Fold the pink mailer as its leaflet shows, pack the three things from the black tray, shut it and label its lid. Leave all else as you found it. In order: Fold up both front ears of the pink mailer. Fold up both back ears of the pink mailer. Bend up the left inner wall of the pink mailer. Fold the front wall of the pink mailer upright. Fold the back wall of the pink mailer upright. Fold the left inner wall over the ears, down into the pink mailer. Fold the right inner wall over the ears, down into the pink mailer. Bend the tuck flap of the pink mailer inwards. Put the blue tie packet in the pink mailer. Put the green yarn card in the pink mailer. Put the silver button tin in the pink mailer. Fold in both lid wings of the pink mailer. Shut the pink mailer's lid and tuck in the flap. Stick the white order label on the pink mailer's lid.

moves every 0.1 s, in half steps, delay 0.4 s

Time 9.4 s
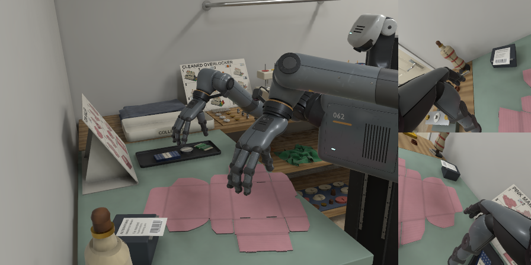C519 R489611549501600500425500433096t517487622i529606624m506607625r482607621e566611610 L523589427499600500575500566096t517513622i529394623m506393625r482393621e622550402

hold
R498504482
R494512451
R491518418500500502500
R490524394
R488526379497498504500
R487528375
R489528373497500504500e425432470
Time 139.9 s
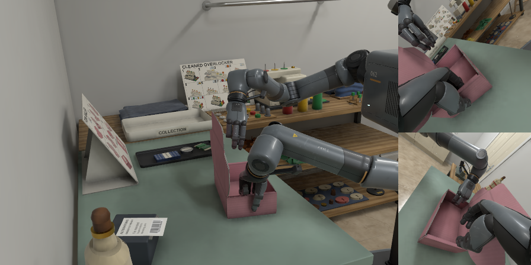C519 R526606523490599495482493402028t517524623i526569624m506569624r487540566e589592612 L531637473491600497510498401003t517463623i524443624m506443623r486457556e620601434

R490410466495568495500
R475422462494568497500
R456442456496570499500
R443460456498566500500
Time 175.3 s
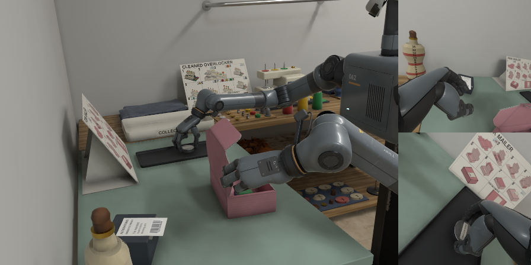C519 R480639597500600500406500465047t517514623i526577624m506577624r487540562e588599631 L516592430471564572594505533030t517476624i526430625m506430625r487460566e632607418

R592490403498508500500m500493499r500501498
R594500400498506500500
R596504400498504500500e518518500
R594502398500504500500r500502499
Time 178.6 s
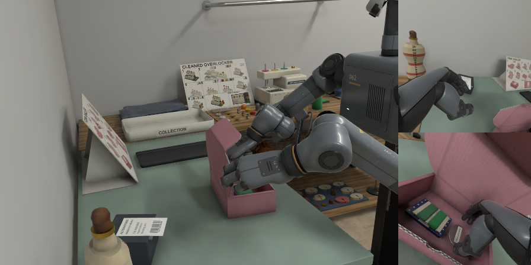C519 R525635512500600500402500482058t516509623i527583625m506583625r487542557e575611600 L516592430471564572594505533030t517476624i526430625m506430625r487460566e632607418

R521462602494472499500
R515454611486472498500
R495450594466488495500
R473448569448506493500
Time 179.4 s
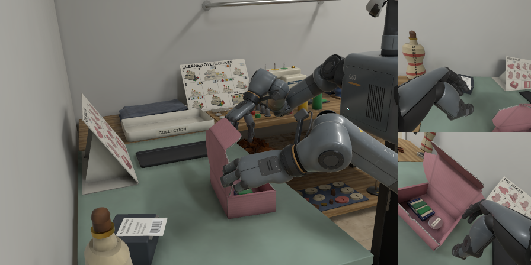C519 R528610536502599486407496463066t516505623i527587625m506588625r487540566e586606623 L516592430471564572594505533030t517476624i526430625m506430625r487460566e632607418

R466466530452518494500
R473476523462514495500
R484486512478508497500
hold
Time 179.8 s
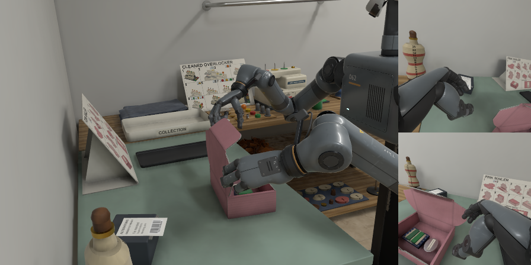C519 R520600544504586449403491477066t516505623i527587625m506588625r487540566e598614624 L516592430471564572594505533030t517476624i526430625m506430625r487460566e632607418

hold
hold
R502500500500500500500
B499500499
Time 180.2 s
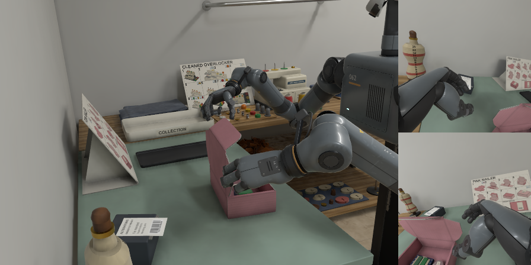C519 R513593549500564423401491492066t516505623i527587625m506588625r487540566e603619620 L516592430471564572594505533030t517476624i526430625m506430625r487460566e632607418

R500500500 B490500496
B475500491
B462500489
B457500493
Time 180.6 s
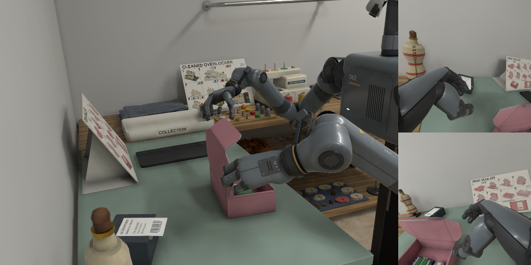C519 R513593549500564423401491493066t516505623i527587625m506588625r487540566e603619620 L516592430471564572594505533030t517476624i526430625m506430625r487460566e632607418

B463499494
B478499498
hold
hold
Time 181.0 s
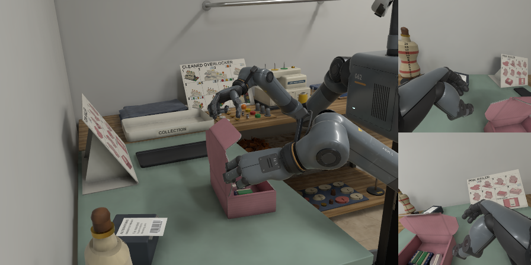C519 R519593556497564423400491496066t516505623i527587625m506588625r487540566e615619624 L518593436474564573595505530030t517476624i526430625m506430625r487460566e637607421

hold
hold
hold
hold
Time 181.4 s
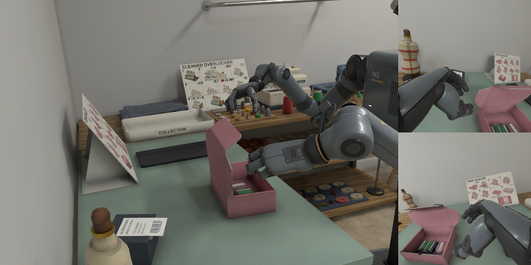C519 R534592561495563423401490498066t516505623i527587625m506588625r487540566e627620627 L532591442475564573596506528030t517476624i526430625m506430625r487460566e646607423

hold
hold
hold
hold
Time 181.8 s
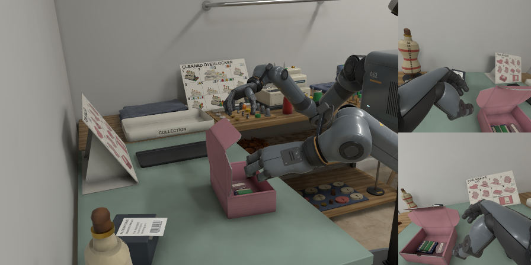C519 R534592561496564423400490498066t516505623i527587625m506588625r487540566e626619626 L531591441475564573596505528030t517476624i526430625m506430625r487460566e646607423

R483500492t500506500i499494500m500494500 L500502512500500502500 B500500500
R464502481500498500500t500512500i499489500m500489500 L499506526
R451504473t500512500i499488500m500488500 L495510534499500504500
R445504472500498500500t500511500i499488500m500488500 L491508535
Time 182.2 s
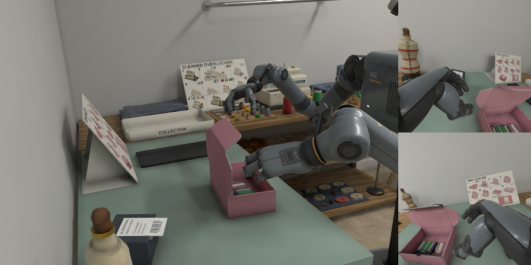C519 R533593561495564423400491498066t516505623i527587625m506588625r487540566e627619627 L530592442475564573596505528030t517476624i526430625m506430625r487460566e645607423

R441504470500498500500t500509500i500495500m500494500 L482506530497500504500
R438504467500498500500t500502500i500496500m500496500 L471502522
R438504467500498500500t500502500 L466504514500500502500
R442504468t501500500m500498500 L465502507
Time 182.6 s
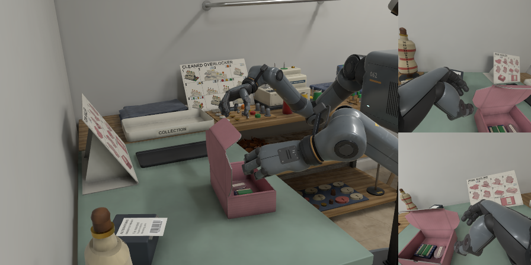C519 R527593558496564423400491497046t516515624i526577625m506578625r487540566e621618625 L530593446474564573596507528030t517476624i526430625m506430625r487460566e646609424

R449504471500498502500t501506499i500496499m500496499r500500499 L469500504
R457504476t500501500i500499500m500499500r500500501 L475502505
R467506477t500501500i500501500m500501500 L481506509
R475508478500500500500r500500501 L486510512
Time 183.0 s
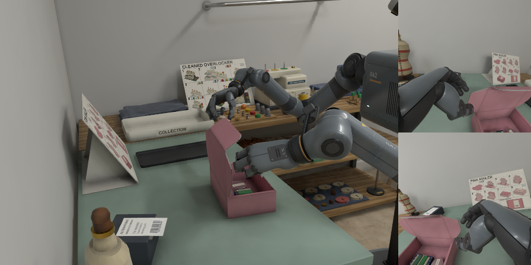C519 R514594551499564423401491495033t516521624i526571625m506571625r487540566e609614619 L524594451473564572596509528030t517476624i526430625m506430625r487460566e642609427

R487512480i500501500 L492508511
R496512483 L497506510
L499504506
R502502498
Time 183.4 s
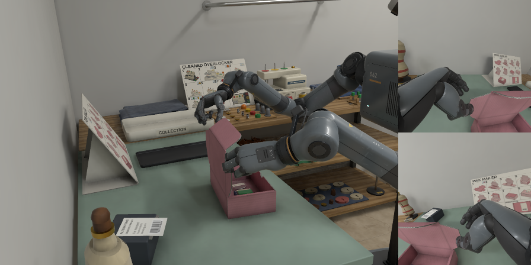C519 R505595545499563423401491493028t517524623i525569624m506569625r487540567e602611614 L519594452473564572596509528030t517476624i526430625m506430625r487460566e637607428

hold
hold
R499516480500496500500t500502500i500498500m500497500 L496516518t500497500i500503500m500503500
R499530462502494500500t500505500i500496500m500495500 L490530533500502500500t500495500i500505500m500505500
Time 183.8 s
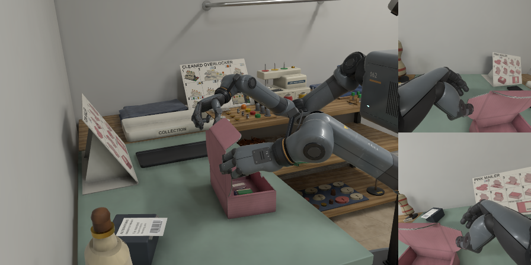C519 R502597541500563423401491493030t517524623i526570625m506570625r487540567e601612612 L517596455473564572596509528030t517476624i526430625m506430625r487460566e636608429

R499534460500494500500i500496500m500495500 L487534535t500495500m500505500
R498526467500496500500t500504500i500495500m500494500 L488526527t500496500i500505500m500505500
R501516480t500503500i500495500m500494500 L496516518t500496500i500505500m500505500
R501504490500498500500t500503500i500495500m500494500 L499506508t500496500i500505500m500505500
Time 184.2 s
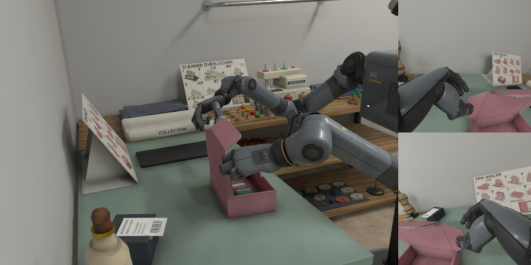C519 R502600538501564423401491491028t517524623i526569625m506569625r487540567e601612611 L517599457473564572596509528027t517475624i525432625m506431625r487460566e636609430

Rt500504500i500495500m500494500 L500502502t500496500i500505500m500505500
R500500498t500504500i500495500m500494500 L500502502t500495500i500505500m500505500
Rt500504500i500495500m500494499 Lt500495500i500505500m500505500
R504502499500504500500t500504500i500495500m500494499 L502502502500498498500t500495500i499505500m500506500
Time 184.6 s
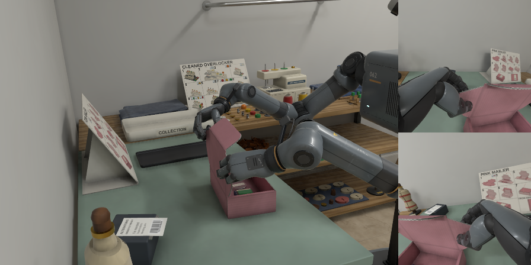C519 R502605532503564423401491489016t517529623i525563625m506561625r487540567e600613607 L515603462473564572596509527015t517469624i525438625m506438625r487460566e635611433

R516502500501526494500t500504500i500495500m500500499 L513502506503478492500t500495500i499506500m500506500
R530500500500550486500t500504500i500495500m500502500 L525500511506456487500t499495500m500501500
R537498497496558483500t500504499i500497499m500497499r500500499 L532500516508446485500t501489496i500505497m500506496r500500499
R535498493492556485500t502514494i499493496m500489495r500500497 L530500520510446485500t503477490i499510495m500512493r500500497
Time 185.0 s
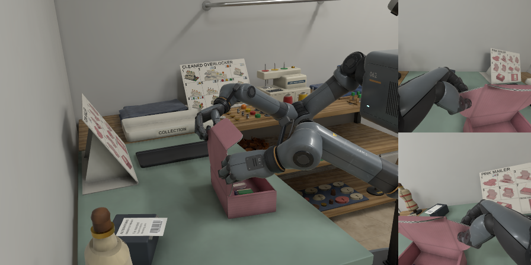C519 R502605532503564423401491489005t517534623i524557625m506554625r487540567e600613607 L515604462473564572596509527004t517464624i524444625m506444625r487460566e635611433

R532500486490556485500t504525488i499488494m500482491 L525502524514446488500t505469484i499514493m500519489
R531502480488556484500t505528487i499487494m500481490r500500497 L522502529517444490500t506471485r500500497
R534502472483554488500r500500497e520520438 L521504537519444494500t506473486i499514493r500500497
R535504464481552489500t506525488i499487494m500481490r500500497e509510461 L518508543521446497500i499515493m500518490r500500497
